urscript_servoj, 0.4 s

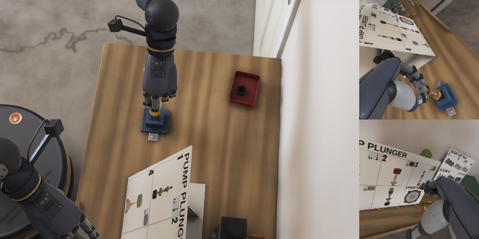R joints 97 14 -74 81 -120 93 -118, 622 -8 312, 0 0 -100, 100 0 0, 96, tips 15 -12 123, 21 106 124, 4 106 125, -13 107 122, -28 104 102. L joints 72 75 -72 99 106 -61 -36, 512 343 147, -1 1 -100, -58 81 1, 13, tips 16 -32 124, 23 -60 126, 6 -61 124, -10 -41 57, -22 -41 53. Torso joints 719. Base. Camera 927 -73 1360, -25 31 -92, 77 64 1
servoj([1.6967, 0.2515, -1.2883, 1.4154, -2.0887, 1.6181, -2.0626]) # right
rq_move(0) # right
set_thumb([0.015, -0.012, 0.123]) # right
set_index([0.021, 0.106, 0.124]) # right
set_middle([0.004, 0.106, 0.125]) # right
set_ring([-0.013, 0.107, 0.122]) # right
set_little([-0.028, 0.104, 0.102]) # right
servoj([1.2627, 1.3065, -1.2485, 1.7263, 1.8523, -1.0706, -0.6276]) # left
rq_move(220) # left
set_thumb([0.016, -0.032, 0.124]) # left
set_index([0.023, -0.060, 0.126]) # left
set_middle([0.006, -0.061, 0.124]) # left
set_ring([-0.010, -0.041, 0.057]) # left
set_little([-0.022, -0.041, 0.053]) # left
set_torso([0.719])
set_base([0.000, 0.000, 0.0000])

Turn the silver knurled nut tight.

servoj([1.6968, 0.2519, -1.2881, 1.4146, -2.0881, 1.6179, -2.0636]) # right
servoj([1.3277, 1.0345, -1.2456, 1.3182, 2.0668, -1.6390, -1.5276]) # left
rq_move(254) # left
set_thumb([0.015, -0.044, 0.120]) # left
set_index([0.022, -0.053, 0.123]) # left
set_middle([0.006, -0.056, 0.122]) # left
set_little([-0.022, -0.042, 0.051]) # left
set_base([0.000, 0.000, -0.0001])
